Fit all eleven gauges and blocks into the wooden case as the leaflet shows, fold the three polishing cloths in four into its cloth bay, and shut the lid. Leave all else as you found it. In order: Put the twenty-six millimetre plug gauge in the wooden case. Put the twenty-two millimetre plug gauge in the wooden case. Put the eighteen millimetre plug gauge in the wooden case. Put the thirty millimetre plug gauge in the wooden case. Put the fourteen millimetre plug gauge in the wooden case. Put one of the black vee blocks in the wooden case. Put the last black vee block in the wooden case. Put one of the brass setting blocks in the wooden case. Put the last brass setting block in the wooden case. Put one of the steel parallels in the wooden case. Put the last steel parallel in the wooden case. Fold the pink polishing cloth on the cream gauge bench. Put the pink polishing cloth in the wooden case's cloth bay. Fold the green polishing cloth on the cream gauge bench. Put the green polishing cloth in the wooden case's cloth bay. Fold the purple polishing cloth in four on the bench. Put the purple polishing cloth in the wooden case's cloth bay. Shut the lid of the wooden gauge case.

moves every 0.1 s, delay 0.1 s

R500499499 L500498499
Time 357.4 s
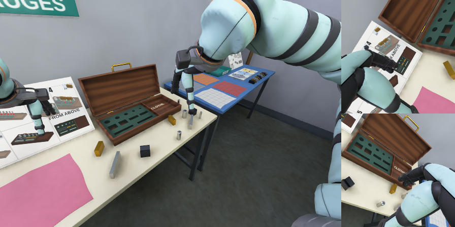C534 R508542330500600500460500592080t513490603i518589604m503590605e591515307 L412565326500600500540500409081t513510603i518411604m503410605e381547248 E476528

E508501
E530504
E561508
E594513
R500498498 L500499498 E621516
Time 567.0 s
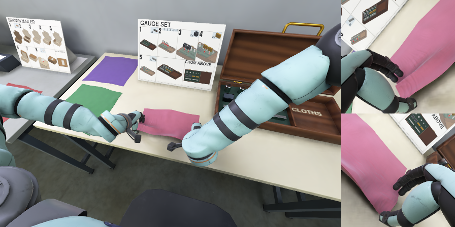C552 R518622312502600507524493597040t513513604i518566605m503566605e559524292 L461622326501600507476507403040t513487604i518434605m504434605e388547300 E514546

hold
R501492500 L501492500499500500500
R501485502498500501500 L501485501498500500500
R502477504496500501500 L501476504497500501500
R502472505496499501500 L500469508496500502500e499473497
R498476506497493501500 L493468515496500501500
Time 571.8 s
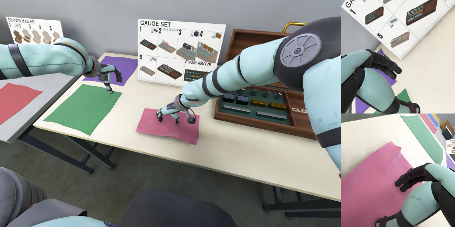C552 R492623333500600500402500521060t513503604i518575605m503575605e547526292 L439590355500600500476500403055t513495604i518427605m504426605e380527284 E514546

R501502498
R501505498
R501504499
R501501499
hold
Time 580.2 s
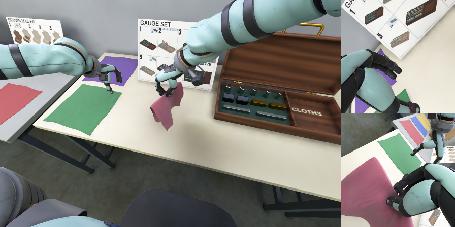C552 R492582333500600500402500521000t516537602i518550605m503547604e550498280 L439590355500600500476500403055t513495604i518427605m504426605e380527284 E514546

hold
R501498499
B500495500
B500482500
B499467501
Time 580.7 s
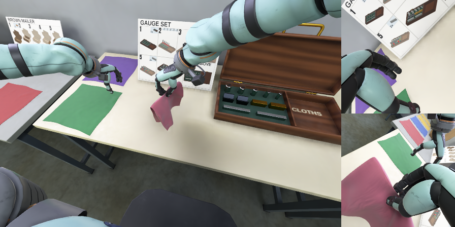C552 R493582333500600500402500521000t516537602i518550605m503547604e552498280 L440590355500600500476500403055t513495604i518427605m504426605e381527284 E514546

B499456501
B499451501
B499455500
B500467500
B500483500
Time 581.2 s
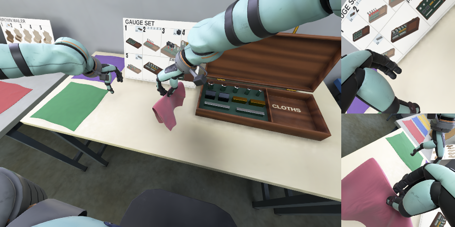C552 R492581333499600500402499521000t516537602i518550605m503547604e549498281 L439589355499600500476500403055t513495604i518427605m504426605e378527285 E514546

hold
hold
hold
hold
hold
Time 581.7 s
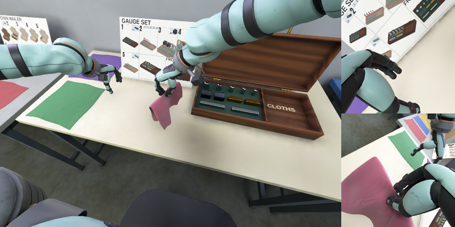C552 R493582333500600500402500521000t516537602i518550605m503547604e552498280 L440591355501600500476500403055t513495604i518427605m504426605e381527284 E514546

hold
hold
hold
hold
hold
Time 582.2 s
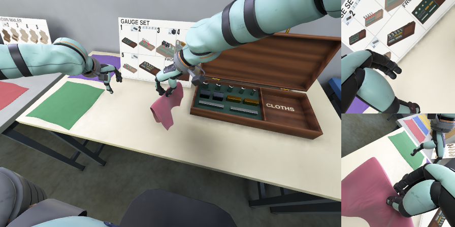C552 R492582333500600500402500521000t516537602i518550605m503547604e550498280 L439590355500600500476500403055t513495604i518427605m504426605e379527284 E514546

E499500
E485498
E458496
E427493
E407491
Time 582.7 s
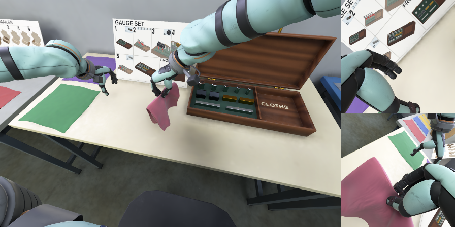C552 R486582333500600500401500515000t516537602i518550605m503547604e548498283 L432590351500600500482500402055t513495604i518427605m504426605e377527277 E511545

E407491
E429493
hold
hold
hold
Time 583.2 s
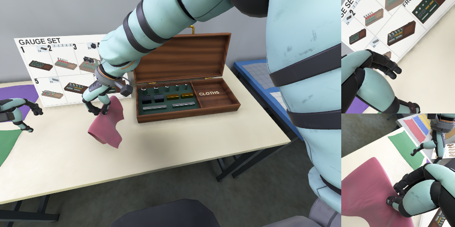C550 R446582318500600500403500474000t516537602i518550605m503547604e522499298 L389591313500600500523500403055t513495604i518427605m504426605e368528223 E487543

hold
hold
hold
hold
hold
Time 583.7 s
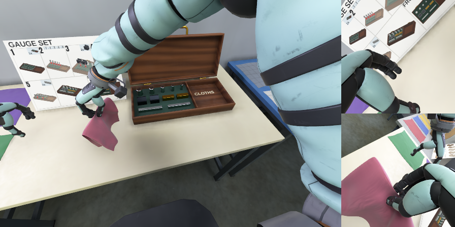C550 R444583317500600500404500472000t516537602i518550605m503547604e521499298 L388591311500600500525500403055t513495604i518427605m504426605e369528221 E486543

R504498501500502501500
R506498502500505501500
R508497504501507502500
R510497505501509502500
R512496507501511503500
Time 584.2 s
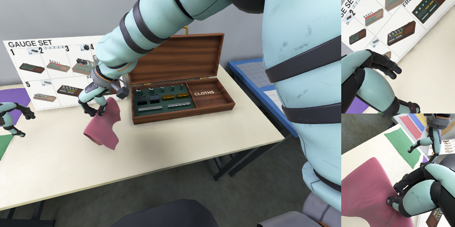C550 R446582319498600501402498478000t516537602i518550605m503547604e523498298 L388591311500600500525500403055t513495604i518427605m504426605e369528220 E486543

R513496507501512503500
R513496507501513503500
R512496508501513503500
R512496508501513503500
R513497507501512503500
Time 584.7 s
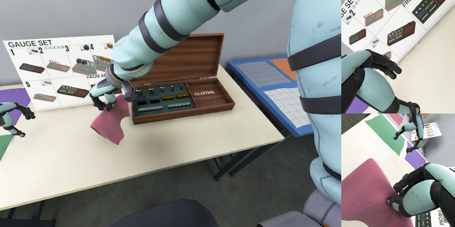C550 R452581323493600503400493501000t516537602i518550605m503547604e531494299 L387591311500600500525500403055t513495604i518427605m504426605e369528221 E486543

R513497507501512503500
R513496507501513503500
R513496508501513503500
R512496508501513503500
R512497507501512503500e517504508
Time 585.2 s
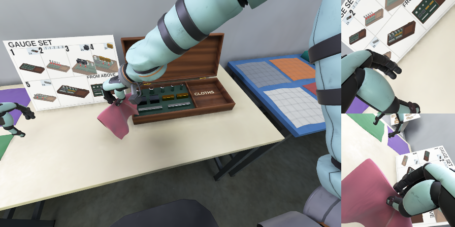C550 R458580328488599507404487525000t516537602i518550605m503547604e538492300 L387591311500600500525500403055t513495604i518427605m504426605e369528220 E486543

R513497507501512503500i498479490
R514496508501513503500
R513496508501513504500
R512496507501513504500e518511511
R512496507501512503500e516510509
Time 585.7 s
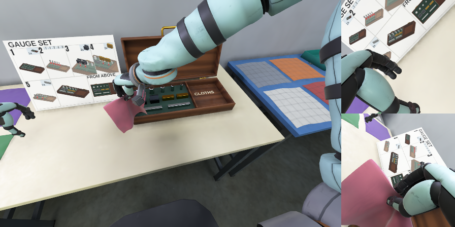C550 R464579333484598512414480547000t515537602i517550605m503546604e549495304 L387591311500600500525500403055t513495604i518427605m504426605e368528220 E486543

R513497507501512503500e511507505
R513497507501513503500e508504503
R514497509500513503500
R517497512500512502500
R521497515500510501500
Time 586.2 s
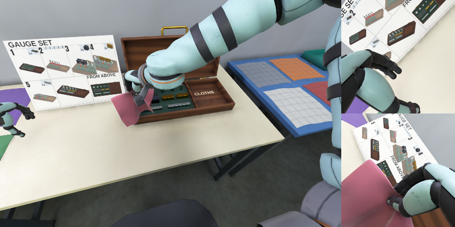C549 R471578338482597517429475566000t515537602i517550605m503546604e556498307 L387591311500600500525500403055t513495604i518427605m504426605e368528220 E486543

R523497517500508500500
R526498519499507499500
R527498521499507499500
R527497521499507499500e518506501
R527497521499508499500
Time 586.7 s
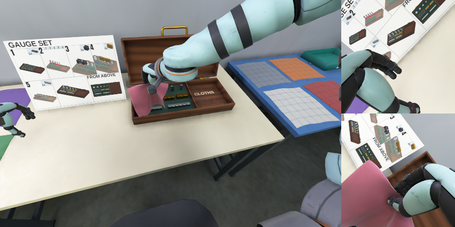C549 R483577348485597518440476576000t515537602i517550605m503546604e564498307 L387591311500600500525500403055t513495604i518427605m504426605e368528220 E486543

R527498521499508499500
R527498521499507499500e516507501
R527498521499507499500e516509502
R527498520499508499500
R527497520499508499500e512507501
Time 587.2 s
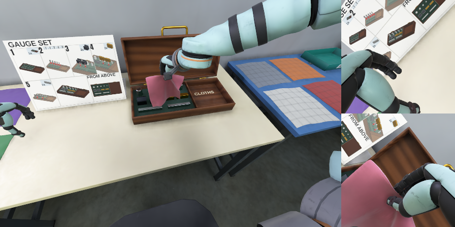C550 R497576360489598518451479585000t515537602i517550605m503546604e573502307 L387591311500600500525500403055t513495604i518427605m504426605e368528220 E486543

R527497521499507499500e513509501
R527498521499507499500e511508501
R527499521499508499500e511510502
R527498521499507499500e510510502
R526499521500505499500e507508502
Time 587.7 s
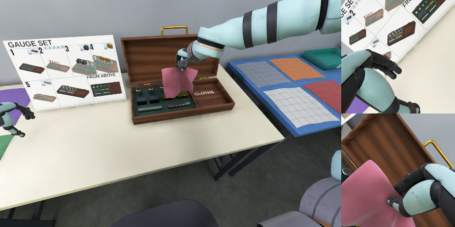C550 R512576372493598516463482591000t515537602i517550605m503546604e580506307 L387591311500600500525500403055t513495604i518427605m504426605e368528220 E486543

R526500521500505500500e505507502
R526501521500504500500
R527502521499503500500e506512504
R527501521499503500500e508514504
R527502521500503500500
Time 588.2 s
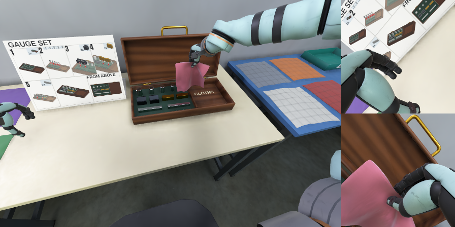C550 R526577385495599515471484594000t515537602i517550605m503546604e585510307 L387591311500600500525500403055t513495604i518427605m504426605e368528220 E486543

R526501521500503499500
R526501520500503499500
R525501520500503500500
R522501517500503500500
R518501513500502500500
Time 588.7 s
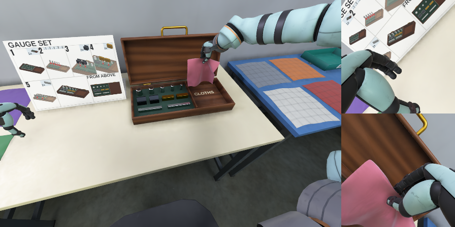C550 R540579397496599514476485596000t515537602i517550605m503546604e587516309 L387591311500600500525500403055t513495604i518427605m504426605e368528220 E486543

R513500509500502500500
R508499506
R504498502
hold
hold
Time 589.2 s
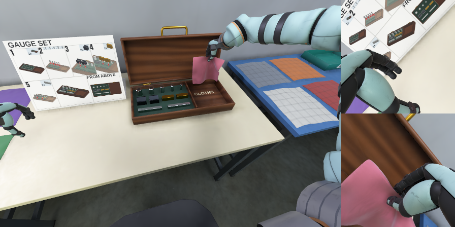C550 R546580402497599514479486597000t515537602i517550605m503546604e587519310 L387591311500600500525500403055t513495604i518427605m504426605e368528220 E486543

hold
hold
hold
R500498498
hold
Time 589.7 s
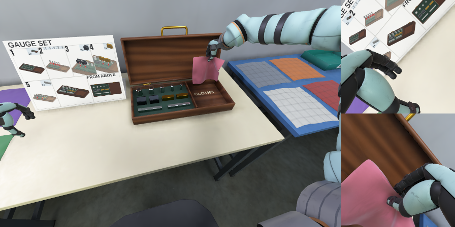C550 R546580402497599514479486597000t515537602i517550605m503546604e587519310 L387591311500600500525500403055t513495604i518427605m504426605e368528220 E486543

R500498498
hold
hold
hold
hold
hold
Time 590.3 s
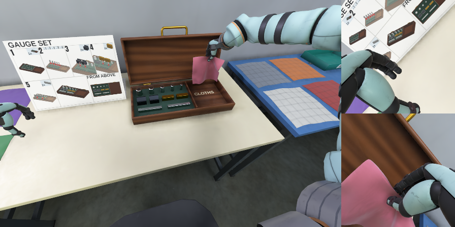C550 R546579401497599514479486597000t515537602i517550605m503546604e587519310 L387591311500600500525500403055t513495604i518427605m504426605e368528220 E486543

hold
hold
hold
R501502498500499500500
R502506497501498500500
R503509497501497500500
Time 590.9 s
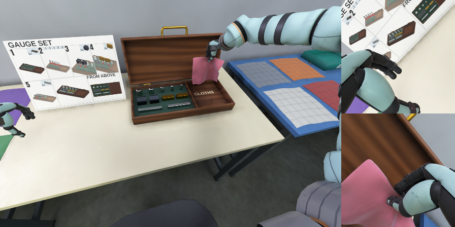C550 R546581401497599514477486596000t515537602i517550605m503546604e587519310 L387591311500600500525500403055t513495604i518427605m504426605e368528220 E486543

R503511496501496501500
R503512496501495501500
R504514496502495500500
R503515495503495501500
R502514495504496502500
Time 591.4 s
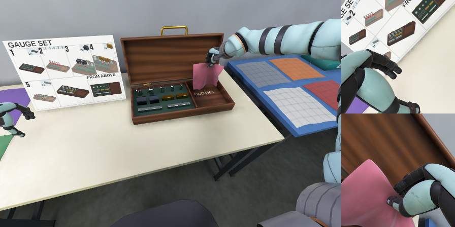C550 R547588400495599516470483594000t515537602i517550605m503546604e590523310 L387591311500600500525500403055t513495604i518427605m504426605e368528220 E486543

R502513495504496502500
R502513494505496501500
R502511491505495502500
R503509487504494502500
R504508485503494502500
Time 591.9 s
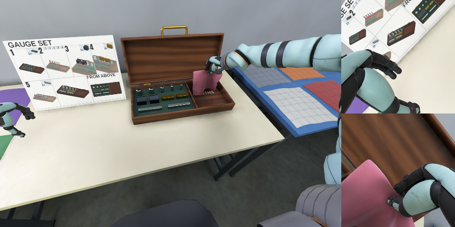C550 R548595397490597524462474589000t516537602i517550605m503546604e595527309 L387591311500600500525500403055t513495604i518427605m504426605e368528220 E486543

R504507484503494502500
R504507485503495501500
R504508485502495501500
R503508485500495501500
R503508486500495500500
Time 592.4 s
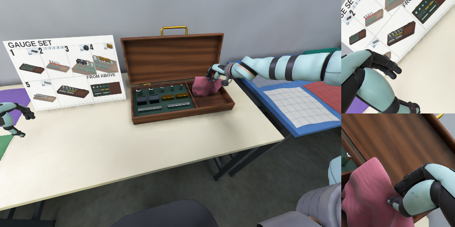C550 R550600390485595527454469583000t516537602i517550605m503546604e603532304 L387591311500600500525500403055t513495604i518427605m504426605e368528220 E486543

R503509486500495500500
R503510486500495500500
R503510488500496500500
R503511489499496499500
R502512489498497499500
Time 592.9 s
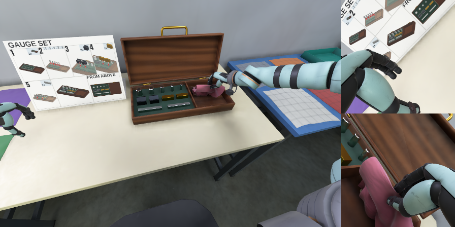C550 R552606383483595525447470579000t516537602i517550605m503546604e606534301 L387591311500600500525500403055t513495604i518427605m504426605e368528220 E486543

R501512490499497499500
R502513491499497499500
R502513492498497499500
R501513493498497499500
R500514494497498498500
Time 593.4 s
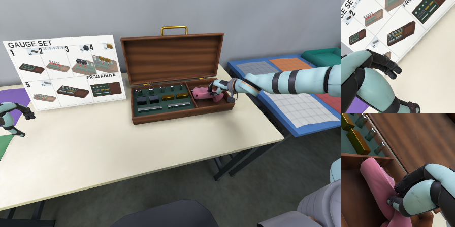C550 R553614379484596522442473577000t516537602i517550605m503546604e606535302 L387591311500600500525500403055t513495604i518427605m504426605e368528220 E486543

R501513495497499498500
R501510497498500498500
R500509497498500498500
R500507497498499499500
hold
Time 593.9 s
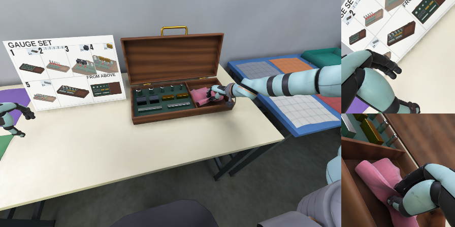C550 R554621377487598517440479577000t516537602i517550605m503546604e604536304 L387591311500600500525500403055t513495604i518427605m504426605e368528220 E486543

R500500499
hold
hold
hold
R500499500499504499500
R500499501499508498500
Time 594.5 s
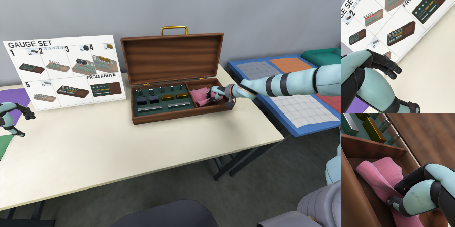C550 R554621377487598516440479577000t516537602i517550605m503546604e603536305 L387591311500600500525500403055t513495604i518427605m504426605e368528220 E486543

R500498501499509498500
R501498501498509499500m501492496
Rt500514493i500487494m501498498
R500499499500502500500t498494500i500502499m500509500
Rt497480502i500512500m500514501
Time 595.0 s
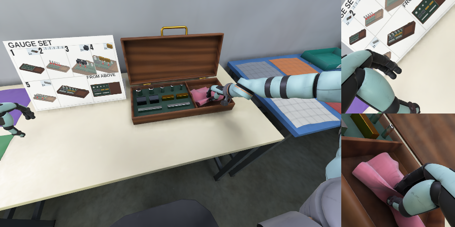C549 R554621378491599515450483585000t516537602i518550605m504547604e606541303 L387591311500600500525500403055t513495604i518427605m504426605e368528220 E486543

Rt497476502i500515500m500516501
Rt498480502i500513501
Rt499491501i500505501m500505501
Rm500501500
R500499498i500499500
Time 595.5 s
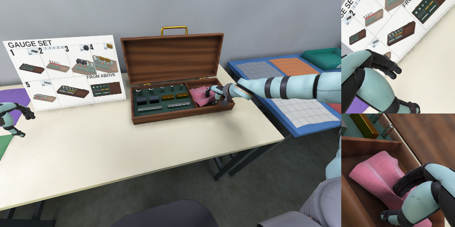C550 R554621378491599515450483585037t513514604i518564606m504564605e606541303 L387591311500600500525500403055t513495604i518427605m504426605e368528220 E486543

R501498497t500501500
R502497496
R502497496
R502498496
R502497496
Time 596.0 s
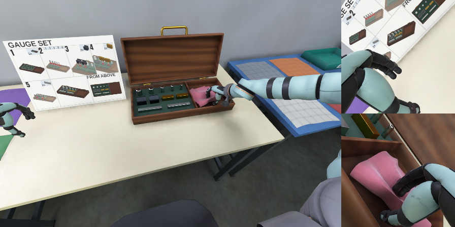C550 R555621377491599515450483585036t513515605i518563605m504563605e607541302 L387591311500600500525500403055t513495604i518427605m504426605e368528220 E486543

R502496496
R501496496
R501496496
R501494497
R501493497
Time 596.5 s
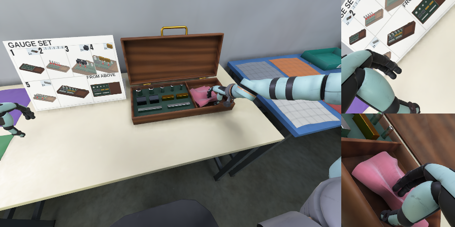C550 R555620375492599515450483585036t513515605i518563605m504563605e608540301 L387591311500600500525500403055t513495604i518427605m504426605e368528220 E486543

R501491497
R501488497
R501483496
R501479496e499483496
R498479493500503500500
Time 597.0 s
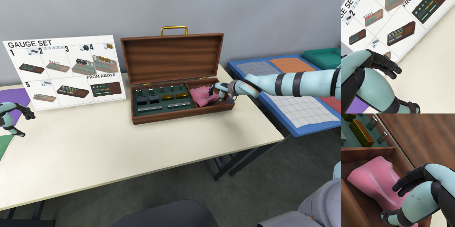C550 R556613374491598515450483585036t513515605i518563605m504563605e609536299 L387591311500600500525500403055t513495604i518427605m504426605e368528220 E486543

R494479490500506500500
R493477488500509500500
R492475487500510500500
R492474487500509500500
R492474487500509500500
